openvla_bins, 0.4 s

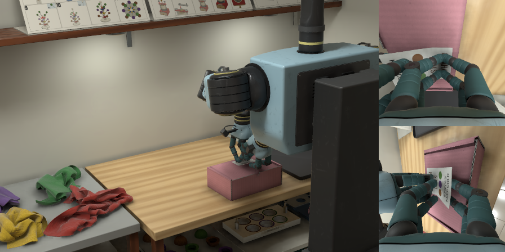R 220 111 1873, -12 49 87, 45 80 -39, 20, tips 19 -16 131, 19 20 131, -19 16 131, -19 -16 131. L 188 114 1940, 3 95 32, -53 -26 81, 0, tips 19 6 128, 19 -4 128, -19 -5 129, -19 4 128. Base. Camera 827, -3 -95 -32

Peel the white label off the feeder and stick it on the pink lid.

131 129 123 125 129 126 40 128 128 128 128 126 128 128 128 128 128 127 128 128 128 128 128 128 128 0 128 128 128 128 129 127 128 129 127 128 127 128 128 128 128
